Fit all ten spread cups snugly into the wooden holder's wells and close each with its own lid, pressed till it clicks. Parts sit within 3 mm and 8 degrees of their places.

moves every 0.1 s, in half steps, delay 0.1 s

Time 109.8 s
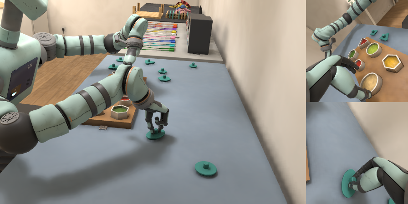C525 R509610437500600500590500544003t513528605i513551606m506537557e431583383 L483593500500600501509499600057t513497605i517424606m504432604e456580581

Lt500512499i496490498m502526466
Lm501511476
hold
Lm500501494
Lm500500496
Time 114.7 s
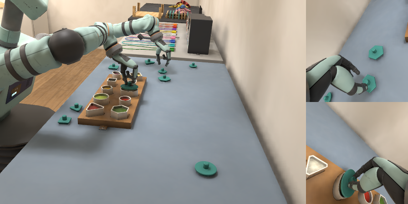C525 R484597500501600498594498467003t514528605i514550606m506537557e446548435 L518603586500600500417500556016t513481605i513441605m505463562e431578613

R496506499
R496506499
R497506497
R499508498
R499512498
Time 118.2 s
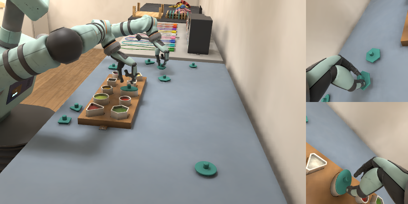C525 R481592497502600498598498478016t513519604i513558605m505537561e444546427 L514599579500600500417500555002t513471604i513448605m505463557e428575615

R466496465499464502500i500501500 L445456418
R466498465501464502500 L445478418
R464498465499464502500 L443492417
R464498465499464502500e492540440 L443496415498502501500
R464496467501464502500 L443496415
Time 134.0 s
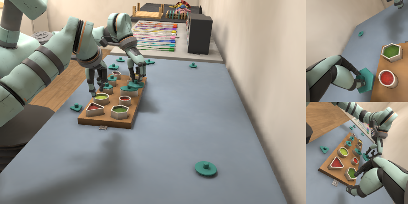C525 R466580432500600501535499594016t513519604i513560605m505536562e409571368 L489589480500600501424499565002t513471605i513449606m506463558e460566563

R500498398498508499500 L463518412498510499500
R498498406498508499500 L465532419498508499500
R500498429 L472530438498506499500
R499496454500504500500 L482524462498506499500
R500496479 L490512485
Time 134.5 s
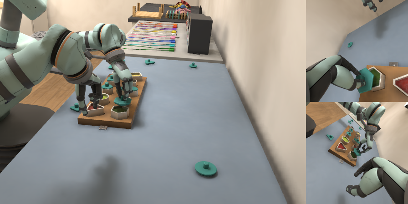C525 R466580409500600501541499591016t513519604i513560605m505536562e399569364 L481595459500600501429500570002t513471605i513449606m506463558e461568549

L496502499
R497498503498500501500
hold
L498496501
R498496501
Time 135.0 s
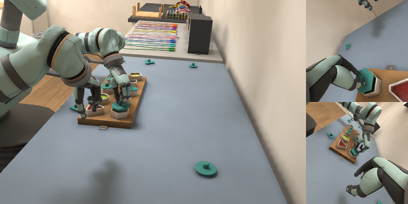C525 R466580406500600500542500591016t513519604i513560605m505536562e397569364 L480597457500600500430500572002t513471605i513449606m506463558e461569547

hold
L498496506
L498496508
hold
hold
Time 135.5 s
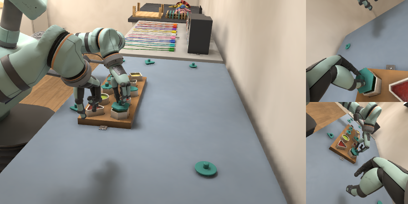C525 R466580406500600500542500591016t513519604i513560605m505536562e397569364 L480597458500600500430500572002t513471605i513449606m506463558e461569547

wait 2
L497498503
L494502505
L497504503
L499506504
L497506503
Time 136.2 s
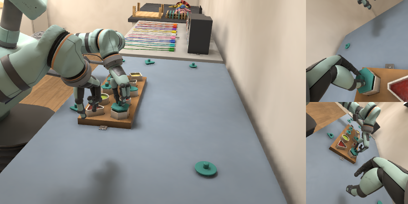C525 R466580406500600500542500591016t513519604i513560605m505536562e397569364 L480598458500600500430500572002t513471605i513449606m506463558e461570548

L498506501
L498506501
L498506501
L498508501
L499512502
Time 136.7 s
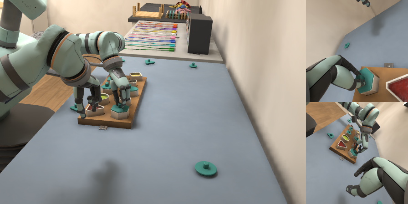C525 R466580406500600500542500591016t513519604i513560605m505536562e397569364 L480599458500600500430501572002t513471605i513449606m506463558e462571548

L499516502
L499520502
L499524502
L501498502
hold
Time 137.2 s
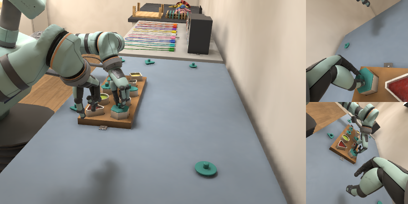C525 R466580406500600500542500591016t513519604i513560605m505536562e398569364 L479600458500600499430501572002t513470605i513448606m506463558e462571548

R499496502 L499500502
hold
hold
hold
R493496517500498500500 L498498501t500495499i501504499m500500499
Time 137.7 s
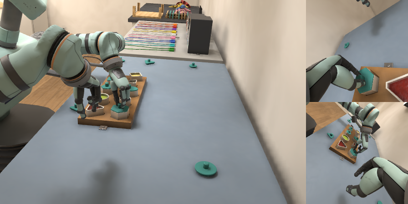C525 R466580406500600500542500591016t513519604i513560605m505536562e397569364 L480600458500600500430500572002t513471605i513449606m506463558e462571548

R485496537500496500500 Lt500499500i500501500m500500499
R476506562500496500500 Lt500501500i500499500m500500501
R468516582500494500500 L499496504t500501500i499499500m500500501
R463524591500492500500 L499482504t500502500i500498500
R462530595500492500500 L498468506500500500500t500503500i500497500
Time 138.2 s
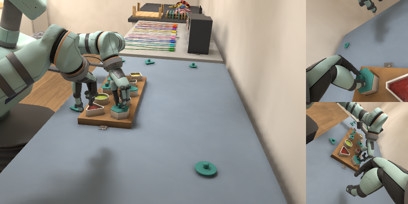C525 R461583420500600499538501592016t513519604i513560605m505536562e398569364 L480599458500600500430500572005t513473605i513447606m506463558e462571548

R462532597502492501500 L499460518500498500500t500507499i500494499m500500501
R460532597502492501500 L502462538500494500500t500508499i500493499m500500502
R462532597502492499500 L506476566500490500500i500495500
R464532598502492499500 L509490592500488500500t500503500m500500502
R464532598500492500500 L511496605500488500500m500500502
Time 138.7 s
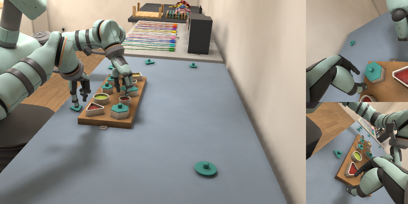C525 R450593449500600500531500595016t513519604i513560605m505536562e410575368 L481591472500600500426500567016t513481604i513440605m506463560e460565560

R462532597500494500500 L513498608500486500500
R462530595502494501500 L511498607501486502500m500500502
R464528589502492501500 L509498605501488502500
R471522571 L511498605502488501500
R480514546501496498500 L513498606502486501500
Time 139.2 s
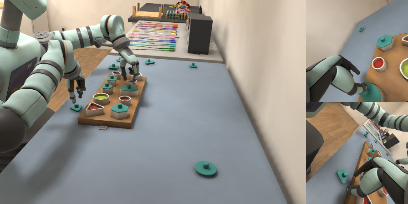C525 R442601471500600499525501597016t513519604i513560605m505536562e426579378 L485592498500600499419500558017t513481605i513440606m506463562e455566581

R488506521 L511496605502486501500
R494500507502498501500 L509496605500486500500
L510496603500486500500
L512498603502488501500
L512498603502488501500
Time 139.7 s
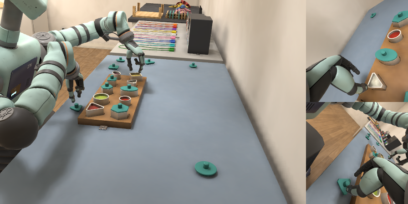C525 R440603475500600500523500597016t513519604i513560605m505536562e431580383 L489592530500600500411500546017t513481605i513440606m506463563e437566606

L512498603502486501500
L512496603502486501500
L510496603500486500500
L510498603500486500500
L512498603502486501500
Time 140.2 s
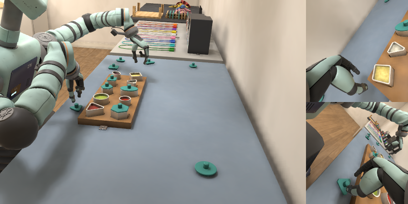C525 R440603475500600500523500597016t513519604i513560605m505536562e431580383 L492592556500600499407500536017t513481605i513440606m506463563e422564616

L512496603502486501500
L512496603502488499500
L510496603501488498500
L510496603500486500500
L510498603502486501500
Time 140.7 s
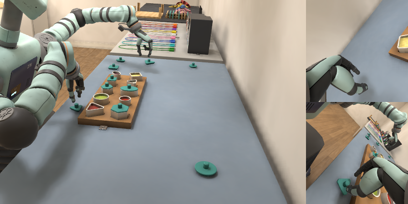C525 R440603475500600500523500597016t513519604i513560605m505536562e431580383 L496591585500600499403500524017t513481605i513440606m506463563e407559621

L512500601502486501500
L512506601502486501500
L511516601502486499500
L507534591502488499500
L508546575500490500500
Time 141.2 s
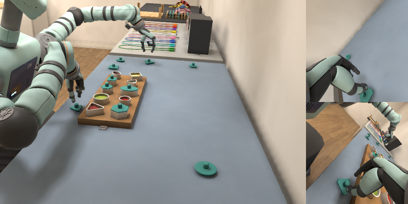C525 R440603475500600500523500597016t513519604i513560605m505536562e431580383 L499596616500600500401500510017t513481605i513440606m506463563e403558622

L505542547500492500500
L501528519
L497512503502498499500
hold
hold
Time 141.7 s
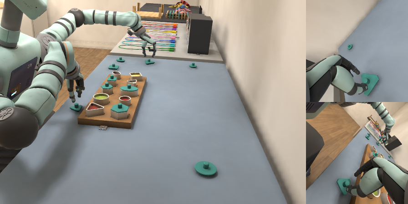C525 R440603475500600500523500597016t513519604i513560605m505536562e431580383 L500603623500600500400500506017t513481605i513440606m506463563e404559622

hold
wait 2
L497496495
L498496493
hold
hold
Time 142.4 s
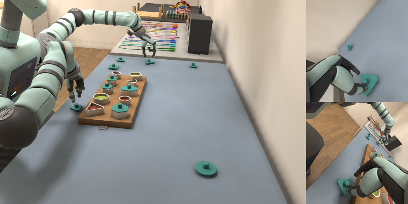C525 R440603475500600500523500597016t513519604i513560605m505536562e431580383 L500604622500600500400500507017t513481605i513440606m506463563e404559622

hold
R499512498
R499528498t500503500i500498500
R499530498t500505500i500496500
R499522498
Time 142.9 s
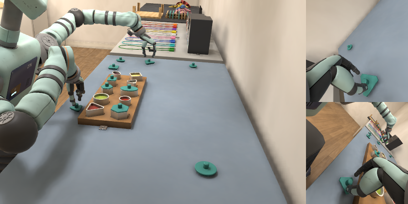C525 R440607475500600500524500597015t513520604i513559605m505536562e430583382 L500604622500600500400500507017t513481605i513440606m506463563e404559622

R498512499t500504500i500496500
R496502499t499504500i500496500
Ri500496500
Rt500504500i501496500
Rt500504500i500495500
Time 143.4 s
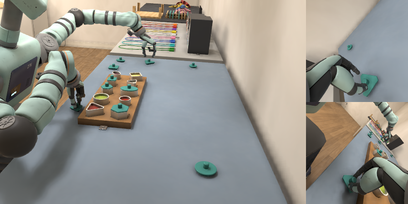C525 R440610475500600500523500597005t512527604i513552605m505536562e430585382 L500604622500600500400500506017t513481605i513440606m506463563e404559622

Rt500504500
Rt500502499i500498499
Rt501504498i501496498m500500498
R499494498m500500497
R499482498t501506499i501495499
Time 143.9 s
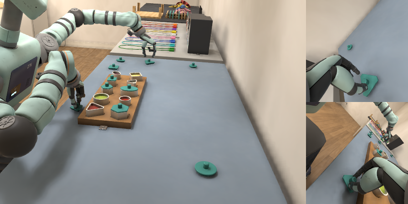C525 R440610475500600500523500597003t513528604i513551605m505536561e430585382 L500604622500600500400500507017t513481605i513440606m506463563e404559622

R498466499t500506499m500500497e507486506
R501446502e511472512
R506432508500502500500e516458517
R522428523m500500498
R540432543
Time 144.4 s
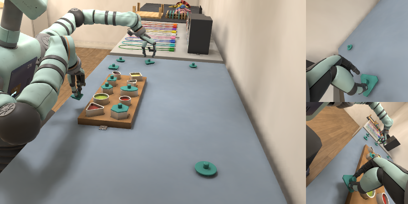C525 R442597477500600500524500597003t513529604i513551605m505536558e432578384 L500603622500600500400500506017t513481605i513440606m506463563e404559622

R554452557500502500500
R563474564
R567488565501502498500
R567496565
R564500566502504499500
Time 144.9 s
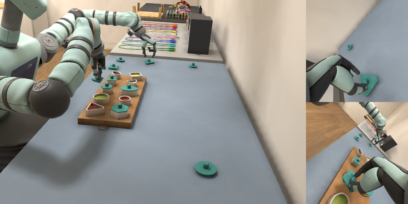C525 R458588493499600499525501597003t513529604i513551605m505536557e444571402 L501604622500600500400500506017t513481605i513440606m506463563e404559622

R564500566
R565500564
R567504565501502496500
R565520564501504496500
R561534561
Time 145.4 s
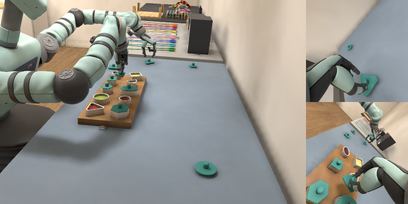C525 R478590514499600499528501596003t513529604i513551605m506536557e451572427 L500604622500600500400500506017t513481605i513440606m506463563e404559622

R547536547
R529528529501502498500
R513514512
R502504501
hold
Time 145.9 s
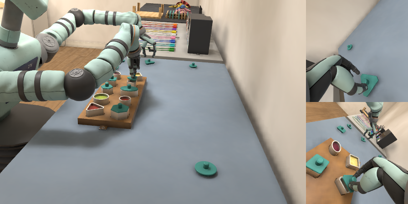C525 R486597522499600499528501596003t513529604i513551605m505536557e452575436 L501604622500600500400500506017t513481605i513440606m506463563e403559622

hold
hold
R496498499501502498500
R496500499501504498500
R496502499
